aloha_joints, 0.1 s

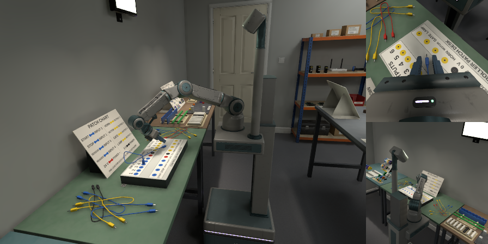R joints -30 62 23 60 -24 107 -2, 474 309 104, -42 -58 -70, -81 58 1, 27. Torso joints 519. Base. Camera 36 1477 639, 24 -92 -32, -97 -23 -5
[-0.522, 1.087, 0.403, 1.046, -0.424, 1.876, -0.032, 0.24, 0.519, 0.000, 0.000, 0.000]

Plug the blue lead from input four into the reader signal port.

[-0.525, 1.111, 0.395, 1.048, -0.432, 1.860, -0.031, 0.24, 0.519, 0.000, 0.000, 0.000]
